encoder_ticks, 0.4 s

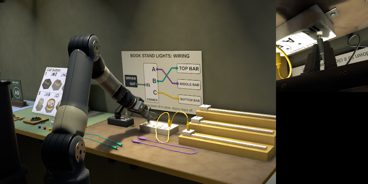R joints -21 39 84 -59 29 81, 655 128 61, 70 -18 -69, 25 97 0, 10. Torso joints 388. Base. Camera -545 -829 497, 75 63 -20, 63 -77 -7
1810,2491,3007,1379,2382,2974,10,388,0,0,2048

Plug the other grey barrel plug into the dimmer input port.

1810,2499,3010,1364,2378,2991,0,388,0,0,2048
